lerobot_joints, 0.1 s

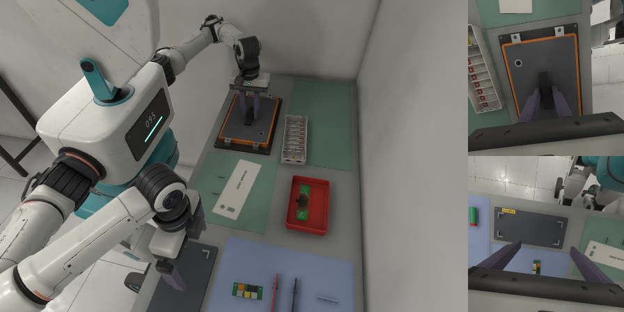R joints 133 62 -111 124 -64 94 -123, 343 -261 907, 0 0 -100, -3 100 0, 128. L joints 94 76 -80 128 -80 100 -35, 336 312 838, 0 0 -100, -100 -3 0, 32. Torso joints 205. Base. Camera 545 -468 1519, -23 62 -75, 96 28 -6
{"right_j1.pos": 133.5, "right_j2.pos": 62.2, "right_j3.pos": -111.5, "right_j4.pos": 123.7, "right_j5.pos": -64.3, "right_j6.pos": 94.2, "right_j7.pos": -123.1, "right_grip.pos": 100, "left_j1.pos": 94.1, "left_j2.pos": 76.1, "left_j3.pos": -80.0, "left_j4.pos": 128.3, "left_j5.pos": -80.5, "left_j6.pos": 100.0, "left_j7.pos": -35.1, "left_grip.pos": 25, "t1.pos": 205.3, "forward.pos": 0.0, "left.pos": 0.0, "turn_left.pos": 0.0}

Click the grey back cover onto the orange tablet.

{"right_j1.pos": 133.4, "right_j2.pos": 62.2, "right_j3.pos": -111.5, "right_j4.pos": 123.7, "right_j5.pos": -64.3, "right_j6.pos": 94.2, "right_j7.pos": -123.1, "right_grip.pos": 100, "left_j1.pos": 94.2, "left_j2.pos": 76.1, "left_j3.pos": -79.9, "left_j4.pos": 128.3, "left_j5.pos": -80.3, "left_j6.pos": 100.1, "left_j7.pos": -35.1, "left_grip.pos": 30, "t1.pos": 205.3, "forward.pos": -0.1, "left.pos": 0.0, "turn_left.pos": 0.0}
